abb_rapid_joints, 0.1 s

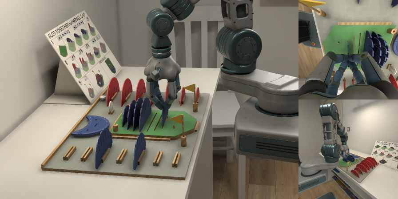R joints 24 -64 -4 138 4 48 71, 408 76 848, 1 -5 -100, 83 -55 4, 5, tips 0 -12 156, 12 0 157, 0 12 157, -12 0 157. Torso joints 504. Base. Camera -162 1407 1426, 39 -84 -36, -91 -41 -5
MoveAbsJ [23.8,-64.0,-4.3,137.5,4.0,48.2,70.7], vmax, fine, tool0;
g_MoveTo 4.6;
Set_thumb [0.0,-11.8,156.5];
Set_index [11.7,0.0,157.1];
Set_middle [0.0,11.9,156.6];
Set_ring [-11.9,0.0,156.6];
Set_torso [503.5];
Set_base [0.0,0.0,0.0];

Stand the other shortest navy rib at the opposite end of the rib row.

MoveAbsJ [23.5,-64.0,-4.0,137.5,4.0,48.0,71.0], vmax, fine, tool0;
g_MoveTo 0.0;
Set_thumb [0.0,-1.1,150.5];
Set_index [-5.9,0.0,146.7];
Set_middle [0.0,-4.7,146.7];
Set_ring [4.6,0.0,146.8];
